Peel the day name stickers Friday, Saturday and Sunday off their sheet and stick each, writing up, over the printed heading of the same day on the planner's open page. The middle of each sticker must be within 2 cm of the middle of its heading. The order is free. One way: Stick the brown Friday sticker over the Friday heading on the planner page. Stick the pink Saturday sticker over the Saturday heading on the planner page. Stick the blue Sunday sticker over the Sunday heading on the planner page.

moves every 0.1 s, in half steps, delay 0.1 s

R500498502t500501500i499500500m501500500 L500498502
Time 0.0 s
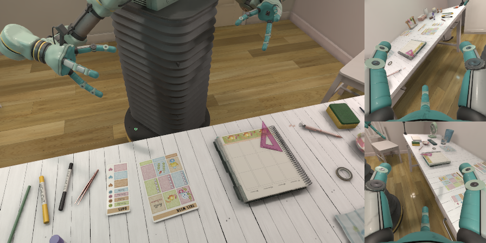C548 R440609395594531486474539411142t500418647i571541647m429541647e383630461 L568610461455529416411488544142t500582647i571459647m429459647e584628571

R500498500504502498500t500509500i492496500m508496500
R500498498512508495500t500512500i490494500m510494500
R500498494525516488500t500511500i491494500m509494500
R501500488541526483500t500508499i491495499m509495499
R503500484553532477500t500506500i491495500m509495500
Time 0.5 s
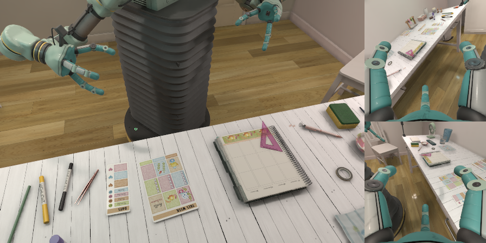C548 R440609394594530485472544415125t500429647i561535647m439535647e384631461 L568610461454529416411488544142t500582647i571459647m429459647e584628571

R503502482560534472500t500505500i491495500m509495500
R503502480564534470500t500506500i490494500m510494500e542540501
R503504480566534468500t500507500i490494500m510494500
R503504478566532468500t500508500i490494500m510494500
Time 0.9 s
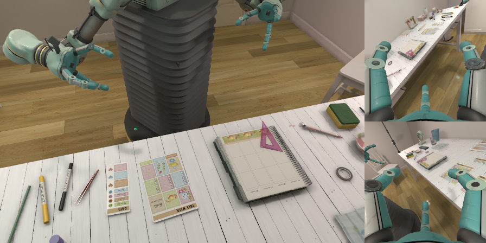C548 R440610391594523476467573441104t500437647i551529647m449529647e389636462 L568610461455529416411488544142t500582647i571459647m429459647e584628571

R505504478568532466500t500508500i490494500m510494500
R505504478568528466500t500508500i490494500m510494500
R505504476568528466500t500508500i490494500m510494500e540528492
R504506474568526466500t500508500i489494500m511494500
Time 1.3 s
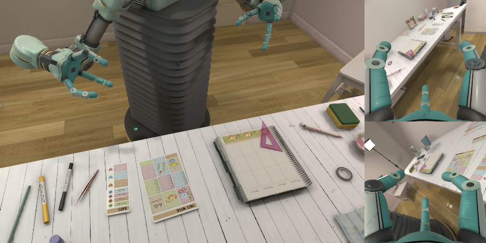C548 R441611387593516466476595480080t500446647i539522647m461522647e396642462 L568610461455529416411488544142t500582647i571459647m429459647e584628571

R506506474570524466500t500511500i489494500m511494500
R506506472570522466500t500512500i494496500m506496500
R506508472572522468500t500512500i495497500m505497500e529514480
R506510470572522468500t500512500i497498500m503498500
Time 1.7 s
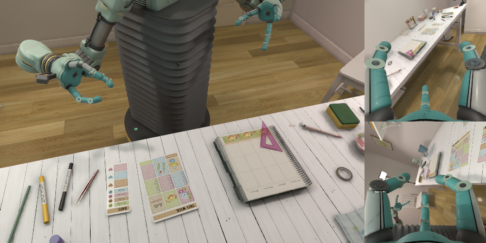C548 R442612381590513459496597522054t500458647i527516647m473516647e402646460 L568610461455529416411488544142t500582647i571459647m429459647e584628571

R506512468572520470500t500503499i495497498m505497498
R508512465572520470500t500510497i485491494m515491494 L498498502
R508514463574520471500t500502499i498499499m502499499
R508516461575520473500t500509498i492495497m508495497e512500459
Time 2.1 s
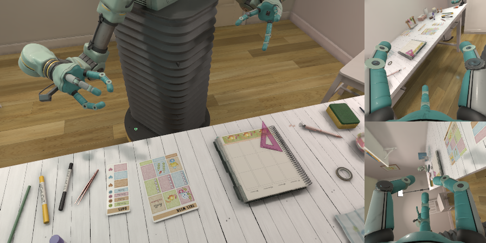C548 R443614376588516455517578560038t500468646i521512645m479512645e406647456 L568610461455529416411488544142t500582647i571459647m429459647e584628571

R510518459575520477500t500500502i507504503m493504503e507496455
R509518457575520479500t500501500i499500500m501500500e503492450
R511518455577520483500t500498502i507504503m493504503e497486448
R511522453577522485500
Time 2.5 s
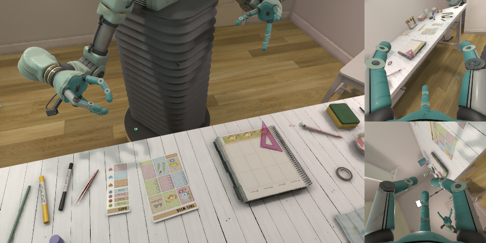C548 R445618368585524453534543584032t500473646i520511645m480511645e407647450 L568610461455529416411488544142t500582647i571459647m429459647e584628571

R511524449577524489500
R513526447576526495500
R513526447576528499500
R515528445574532503500
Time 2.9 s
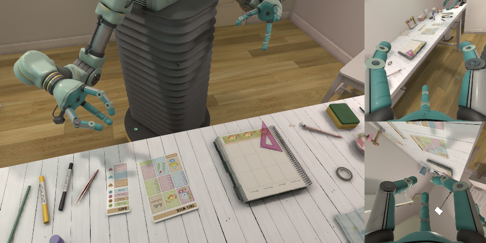C548 R447623360581539457547500588039t500472647i524513647m476513647e406643440 L568610461455529416411488544142t500582647i571459647m429459647e584628571

R515530443573534508500
R516532441571538512500
R518532441569540516500e475432421
R518534439565544520500e473422421
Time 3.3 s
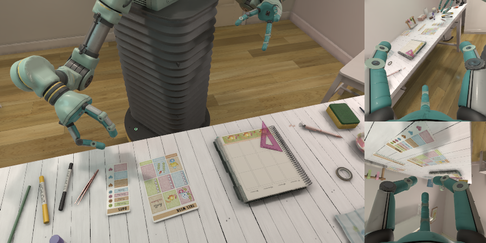C548 R450629350572559463563466570039t500472647i524514647m476514647e403636428 L568610461455529416411488544142t500582647i571459647m429459647e584628571

R520534439562546524500e469406418
R520536437556550529500e481396411
R522538437552554533500e492388406
R520538439544554535500e510390407
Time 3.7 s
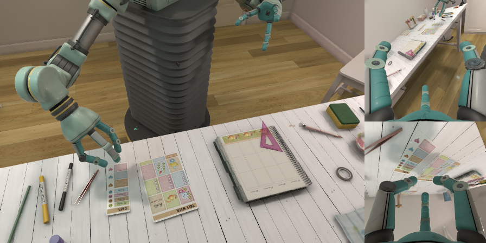C548 R453636339554579473582456536039t500472647i524514647m476514647e399621414 L568610461455529416411488544142t500582647i571459647m429459647e584628571

R519536443536552534500e529400410
R517532445528550534500
R515532449522548533500
R513530453518548533500
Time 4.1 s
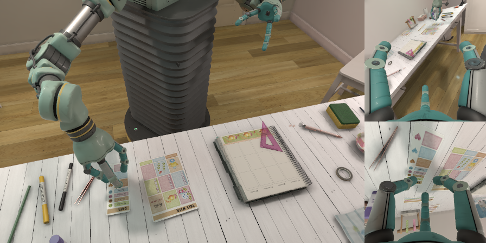C548 R456643329530594481595470499039t500472647i524514647m476514647e402604399 L568610461455529416411488544142t500582647i571459647m429459647e584628571

R512526459514542531500
R512520467510532525500
R509512479505520518500e554488471
R506504492501510510500
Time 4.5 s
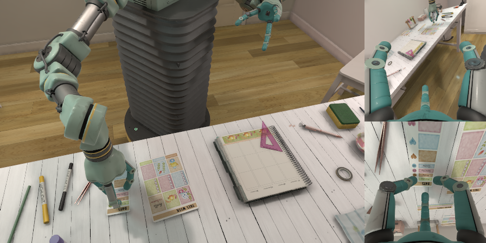C548 R457649321507599486596489473039t500472647i524514647m476514647e416599389 L568610461455529416411488544142t500582647i571459647m429459647e584628571

hold
hold
hold
hold
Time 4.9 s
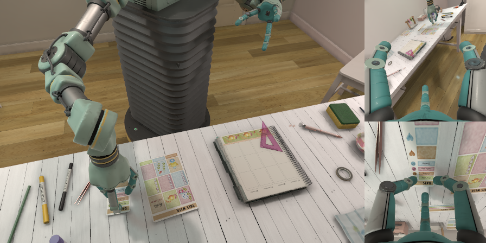C548 R458650320502599486595493468039t500472647i524514647m476514647e418597387 L568610461455529416411488544142t500582647i571459647m429459647e584628571

hold
hold
R500494506
hold
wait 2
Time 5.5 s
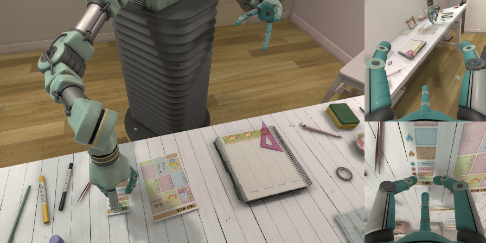C548 R458650320503599486595493468039t500472647i524514647m476514647e418597387 L568610461455529416411488544142t500582647i571459647m429459647e584628571

hold
R500504502
R502512500
R504520500500502498500e510506499
R504522500e508502498
R504520502e506500498
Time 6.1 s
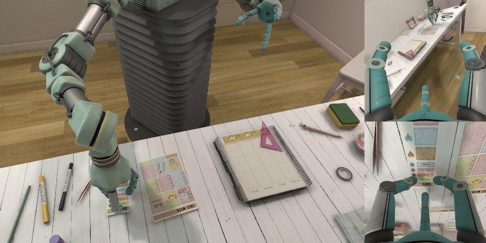C548 R458652320503599486595493468039t500472647i524514647m476514647e419598387 L568610461455529416411488544142t500582647i571459647m429459647e584628571

R502516502e506500498
R500514502e506502498
R498514502e504500498
R498518504e504504500
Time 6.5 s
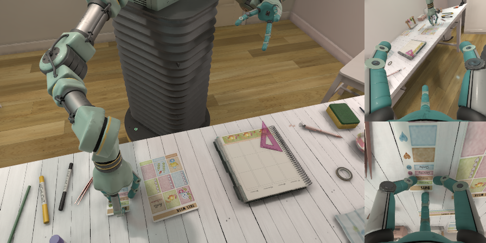C548 R459655319503599486594492468039t500472647i524514647m476514647e419598387 L568610461455529416411488544142t500582647i571459647m429459647e584628571

R498526504e506508500
R500528502e508512502
Rt500498501e508512502
hold
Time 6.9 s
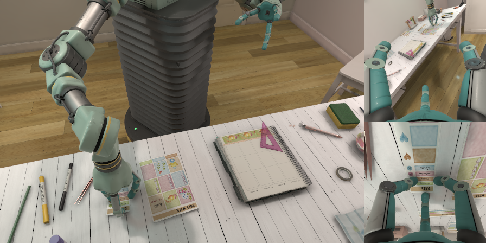C548 R459655320503599486594492467038t500474646i524515646m476514647e419597387 L568609462455529416411488544142t500582647i571459647m429459647e584628571

hold
hold
Rt500501501i498498501m504498500
Rt500503501i497498501m505497500
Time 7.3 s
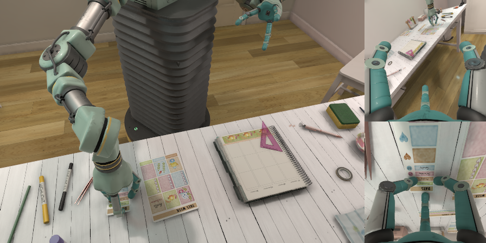C548 R459656320503599486594493467038t500473646i524514646m476514647e419597387 L568610462454529416411488544142t500582647i571459647m429459647e584628571

hold
Rt500503501i501500501m504498500
Rt500504501
Rt500504499i494495498m507496497
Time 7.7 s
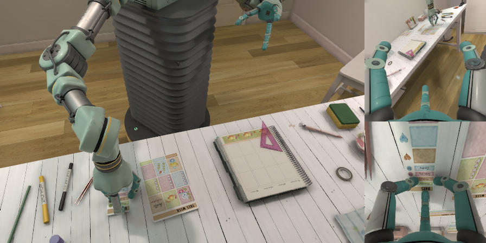C548 R459655320503599486594493467033t500476646i523515646m481511647e419597387 L568610462454528416411488544142t500582647i571459647m429459647e584628571

Rt500509496i487491494m513493493
Rt500513494i481487491m518490490
Rm513493492
Rm507496496
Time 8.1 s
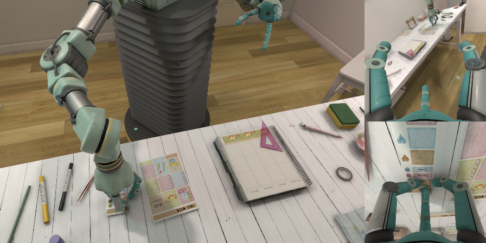C548 R460657320504599487594492468011t500485642i516511642m495503640e420597387 L568610462455529416411488544142t500582647i571459647m429459647e584628571

Rt500501500i492493497m501499499
R494512502t500502501i492493497m503498499
hold
hold
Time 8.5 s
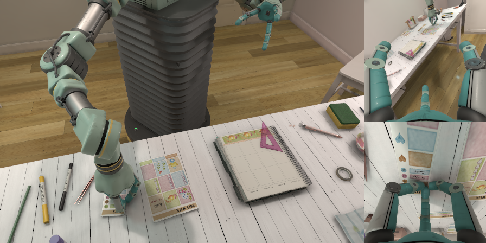C548 R459657320504599486594492468002t500490640i510509641m497502639e419598387 L568610462455529416411488544142t500582647i571459647m429459647e584628571

R496514502t500501501i494493498m503498500
Rt500501502i495493499m502499501
Rt500498503i499495501m498501503
Rt500497502i500496500
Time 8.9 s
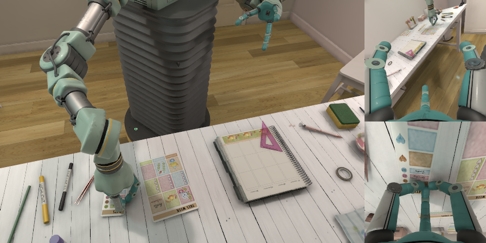C548 R459657320504599486594492468002t500490641i510509642m497502640e419598387 L568610462454529416411488544142t500582647i571459647m429459647e584628571

R496516502t500496502i500496500m497501502
R496514502i501497501
Rt500496503m497502502e502500498
R496510502
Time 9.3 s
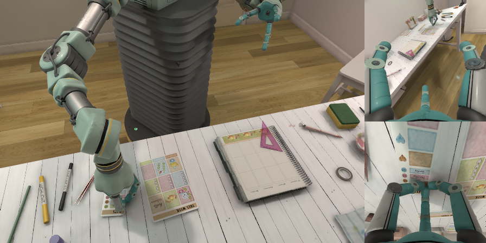C548 R459657320504599486594492468003t500490641i510509642m496502641e419598387 L568610462455529416411488544142t500582647i571459647m429459647e584628571

R494508502i502498501m497502502
Rt500495503
hold
Rt500497503i500497501m499501502
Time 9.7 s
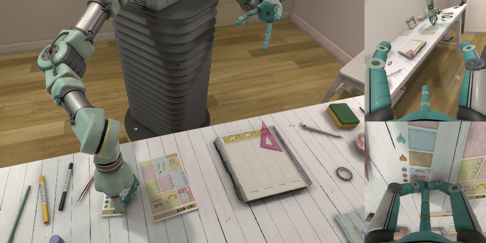C548 R459657320504599486594492467004t500490642i510510643m495503642e418597387 L568610461455529416411488544142t500582647i571459647m429459647e584628571

Rt500497502
hold
Rt500498501i500498500m499500500
R496508502t500499500i500499500m500500499
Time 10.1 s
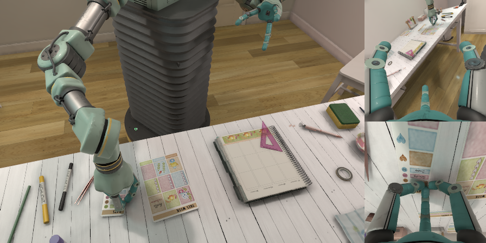C548 R459657320504599486594492467004t500490642i510509643m495503643e418596387 L568610462455529416411488544142t500582647i571459647m429459647e584628571

R496506502i501501500m499501500
R496504502m499501500
R496500502
R498496502
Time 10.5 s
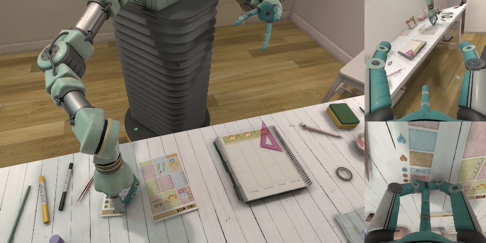C548 R459657319504599486594492467004t500490642i510510643m495504642e418596387 L568610461455529416411488544142t500582647i571459647m429459647e584628571

R498494502
R498492504t500498500i501499500m499500500
R498490504t500498500
hold
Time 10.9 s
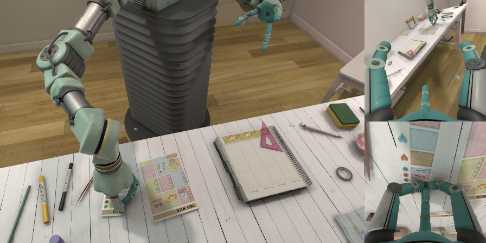C548 R459656319503599486594492468006t500488642i511510643m494504642e418596387 L568610461455529416411488544142t500582647i571459647m429459647e584628571

hold
hold
hold
Rt500501500
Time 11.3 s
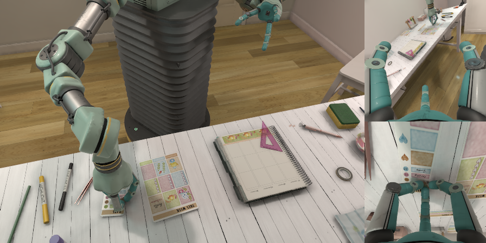C548 R459656320503599486594492468008t500487642i512510643m494504642e418596387 L568610461455529416411488544142t500582647i571459647m429459647e584628571

hold
R500494502
R500488502t500501500
R500482502
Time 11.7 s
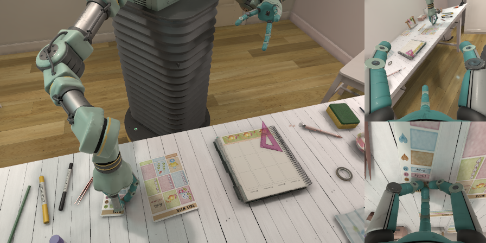C548 R459656319503599486594492468007t500488642i512510643m493504642e418596387 L568610461455529416411488544142t500582647i571459647m429459647e584628571

R500476504t500501500
R498472504
R498472504t500501500
R498476502
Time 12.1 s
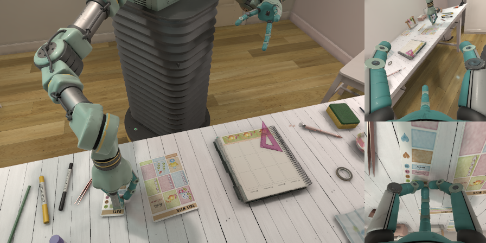C548 R459652320503599486594492468007t500488643i512510643m493504642e418594386 L568610461455529416411488544142t500582647i571459647m429459647e584628571

hold
hold
R500496504
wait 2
Ri500501500
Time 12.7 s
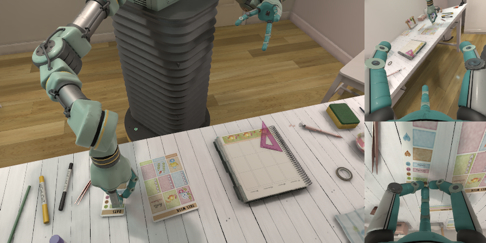C548 R459650320503599486594492468007t500489643i512510643m493504642e417593386 L568610461455529416411488544142t500582647i571459647m429459647e584628571

R502490504498500500500
R510480503496500500500
R530466506488500499500t500500499
R565456510478498495500i500499500
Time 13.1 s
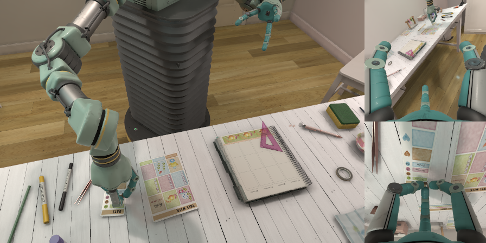C548 R459649320503599486594492468007t500489643i512511643m494504642e417593386 L568610461455529416411488544142t500582647i571459647m429459647e584628571

R597454514467498492500e508502498
R621462519463496492500e522508495
R631470518461496492500
R637478518465496492500e555526489
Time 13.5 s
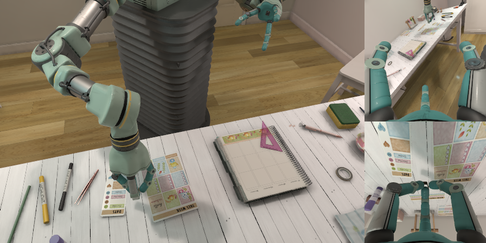C548 R473643321506595471594485470007t500489642i512511643m493504642e417592386 L568610461455529416411488544142t500582647i571459647m429459647e584628571

R639482518469496492500e571528486
R639486518473496492500e579512481
R639488518476496493500t500500501e587492477
R637490516480496495500e595474474
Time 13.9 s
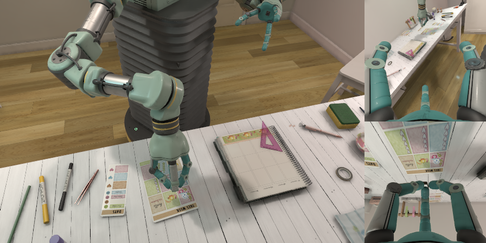C548 R496640323511588454594476476007t500489642i512511643m494504642e428596384 L568610461455529416411488544142t500582647i571459647m429459647e584628571

R637492516484496497500e605468476
R637496516490496497500e615472481
R637498516e626482490
R637500514e634494502
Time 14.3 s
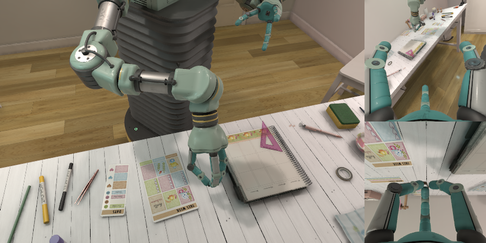C548 R520639325514582445594471481007t500488643i512511643m493504642e445591380 L568610461455529416411488544142t500582647i571459647m429459647e584628571

R637504514502496500500t500500499e643498511
R637508516504496502500
R635514516508496504500
R629520514512496505500t500501499e661490550
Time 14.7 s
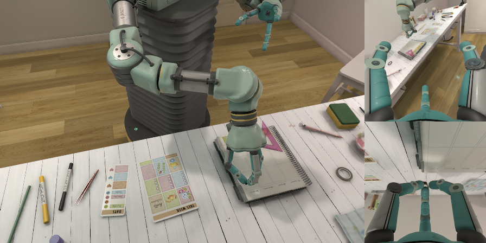C548 R544640327515583446594471482007t500488642i512511643m493504642e467590381 L568610461455529416411488544142t500582647i571459647m429459647e584628571

R609526511512496505500t500501500e652480555
R577526509510498503500e619480551
R544522505
hold
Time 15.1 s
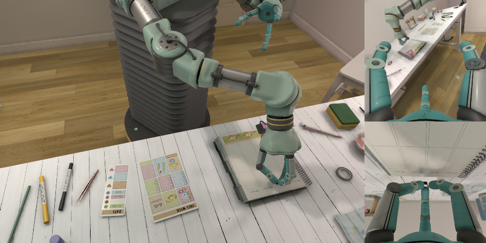C548 R564645329514587452595475482007t500489642i512511643m494504642e492588389 L568610461455529416411488544142t500582647i571459647m429459647e584628571

hold
hold
hold
hold
